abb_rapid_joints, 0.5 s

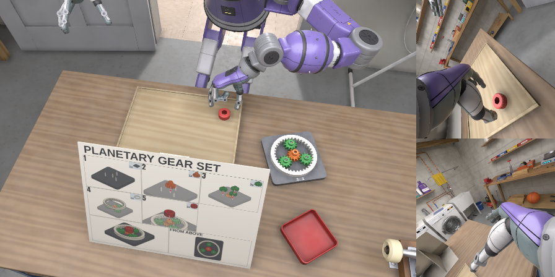R joints 58 82 16 144 -121 90 -53, 464 -306 275, 74 41 -53, 48 -88 0, 96, tips 15 -12 123, 21 106 124, 4 106 125, -13 107 122. L joints 110 58 -70 127 80 -60 -20, 474 92 64, 36 4 -93, -13 99 0, 42, tips 15 -8 124, 15 -85 126, 6 -44 74, -10 -40 66. Torso joints 310. Base. Camera 1100 215 905, -50 -14 -85, -27 96 0
T_ROB_R: MoveAbsJ [57.6,82.1,16.3,143.7,-120.9,90.1,-52.7], vmax, fine, tool0;
T_ROB_R: g_MoveTo 96.0;
T_ROB_R: Set_thumb [14.9,-12.0,123.1];
T_ROB_R: Set_index [21.1,105.6,124.2];
T_ROB_R: Set_middle [3.9,106.3,125.3];
T_ROB_R: Set_ring [-12.6,106.7,121.6];
T_ROB_L: MoveAbsJ [109.7,57.5,-70.1,127.3,79.9,-59.6,-20.0], vmax, fine, tool0;
T_ROB_L: g_MoveTo 41.7;
T_ROB_L: Set_thumb [15.5,-7.9,124.4];
T_ROB_L: Set_index [15.3,-85.4,125.7];
T_ROB_L: Set_middle [6.1,-43.7,74.0];
T_ROB_L: Set_ring [-10.0,-40.3,66.5];
Set_torso [310.1];
Set_base [0.0,0.0,0.0];

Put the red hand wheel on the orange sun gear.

T_ROB_R: MoveAbsJ [57.6,82.0,16.4,143.8,-120.9,90.1,-52.7], vmax, fine, tool0;
T_ROB_L: MoveAbsJ [106.2,57.9,-71.4,126.2,78.3,-56.9,-23.2], vmax, fine, tool0;
T_ROB_L: g_MoveTo 32.4;
T_ROB_L: Set_thumb [15.5,-15.1,124.4];
T_ROB_L: Set_index [15.3,-78.6,125.7];
T_ROB_L: Set_middle [6.1,-43.8,74.3];
T_ROB_L: Set_ring [-10.0,-40.3,66.6];
